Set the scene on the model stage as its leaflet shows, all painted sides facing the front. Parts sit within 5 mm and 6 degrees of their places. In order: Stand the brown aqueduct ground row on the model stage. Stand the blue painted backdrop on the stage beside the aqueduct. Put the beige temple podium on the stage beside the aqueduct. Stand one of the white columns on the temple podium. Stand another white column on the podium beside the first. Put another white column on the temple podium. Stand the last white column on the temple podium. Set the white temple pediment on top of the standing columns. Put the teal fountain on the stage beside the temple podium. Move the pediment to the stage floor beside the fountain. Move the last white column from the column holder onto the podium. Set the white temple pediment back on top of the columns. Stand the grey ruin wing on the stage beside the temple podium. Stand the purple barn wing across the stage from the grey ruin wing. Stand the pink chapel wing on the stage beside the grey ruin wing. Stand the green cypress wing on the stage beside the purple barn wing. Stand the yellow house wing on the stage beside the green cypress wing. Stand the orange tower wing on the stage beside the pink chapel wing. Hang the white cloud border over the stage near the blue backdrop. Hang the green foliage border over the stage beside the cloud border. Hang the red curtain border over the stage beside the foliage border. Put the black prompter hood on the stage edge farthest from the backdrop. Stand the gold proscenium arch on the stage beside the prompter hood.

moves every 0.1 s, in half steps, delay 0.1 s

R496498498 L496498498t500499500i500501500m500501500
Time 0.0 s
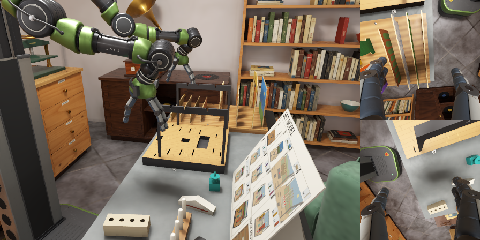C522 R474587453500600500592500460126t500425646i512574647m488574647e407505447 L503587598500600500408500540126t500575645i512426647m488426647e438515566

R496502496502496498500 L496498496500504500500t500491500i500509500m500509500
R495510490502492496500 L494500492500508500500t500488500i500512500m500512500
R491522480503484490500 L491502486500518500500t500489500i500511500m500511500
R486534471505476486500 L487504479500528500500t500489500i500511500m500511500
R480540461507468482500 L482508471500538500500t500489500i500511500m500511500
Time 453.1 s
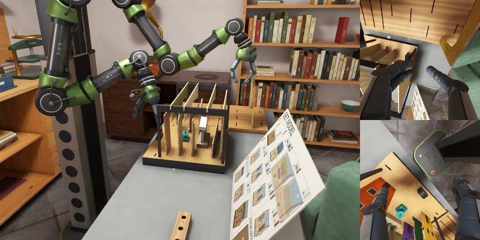C522 R470603495488599510436485575126t500425646i512574647m488574646e389573475 L577576543486599490598512486027t500523646i512478646m488478646e495559575

R474484435500546512500 L578572439513502496500t500501500
R479484424502548510500 L568574454513498496500
R487486413507546509500 L556568464509496495500
R500488397513542508500 L540552478507496497500
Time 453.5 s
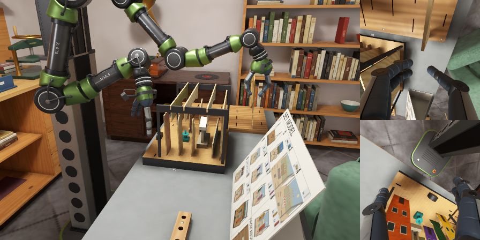C522 R467600483485598516461479590126t500425646i512574647m488574646e388573483 L589587533487599498598512486029t500524646i512478647m488478646e501551569

R512490384519536505500 L526536486
R520494372526532500500 L513520494502498498500
R521500364529526496500
R511506360532522487500 L502502500
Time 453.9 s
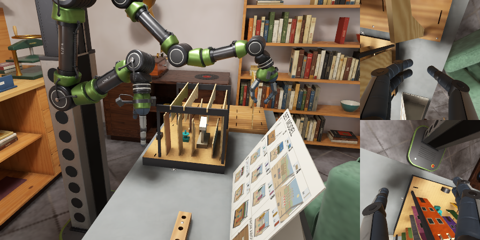C522 R469599462489594533480465592126t500425646i512574647m488574646e401576494 L593592531488599499598512487029t500524646i512478647m488478646e504549567

R499512362531518481500
R486514380528514474500
R481516402524510475500
R480514430517506478500
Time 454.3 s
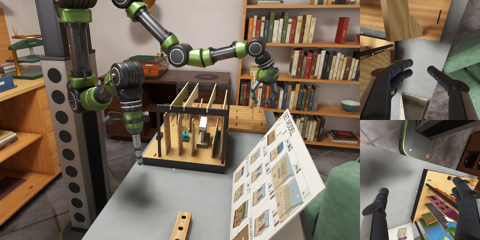C522 R469601441504586551483450585126t500425646i512574647m488574646e414578490 L593593531488599499599512488029t500524646i512478647m488478646e504549567

R485510451511504483500
R492504472
hold
R498500498
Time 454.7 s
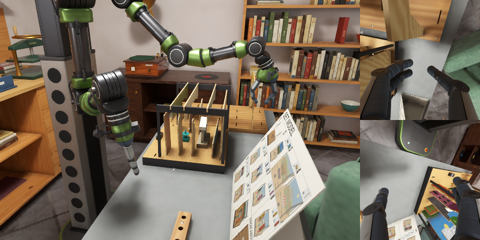C522 R467602435511583555481447583126t500425646i512574647m488574646e417578488 L593593531488599499599512488029t500524646i512478647m488478646e504549567

hold
R497500504500500500500
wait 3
R499498504
hold
R499498504
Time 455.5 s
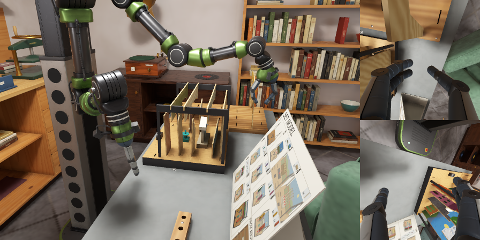C522 R467602435511583555481447583126t500425646i512574647m488574646e416578488 L593593531488599499599512488029t500524646i512478647m488478646e504549567

hold
hold
R498496502 L500494502
R498488502e500490498 L500486502e502486498
R498474502e500474498 L500472502e502470498
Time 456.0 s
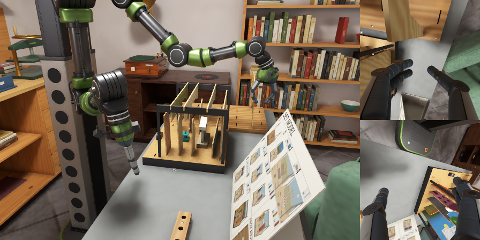C522 R467602435511583555481447583126t500425646i512574647m488574646e416578488 L593592531488599500599512488029t500524646i512478647m488478646e504548567

R500456502e500458498 L498456502e502456498
R498442502e503450496 L498442502e502446498
R498436502e503448494 L496436501e502444498
R498440502e503448494 L498438502e502444498
